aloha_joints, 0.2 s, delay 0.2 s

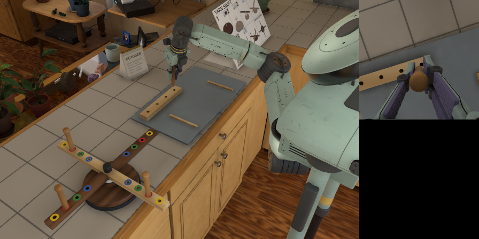R joints 57 103 -70 87 -90 97 43, 815 -121 111, 32 -6 -95, -19 -98 -1, 14. Torso joints 618. Base. Camera -13 738 869, 52 -56 -64, -75 -66 -3
[0.988, 1.803, -1.218, 1.520, -1.574, 1.690, 0.754, 0.12, 0.618, 0.000, 0.000, 0.000]

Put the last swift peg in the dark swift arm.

[0.981, 1.819, -1.166, 1.692, -1.505, 1.705, 0.813, 0.00, 0.618, 0.000, 0.000, 0.000]
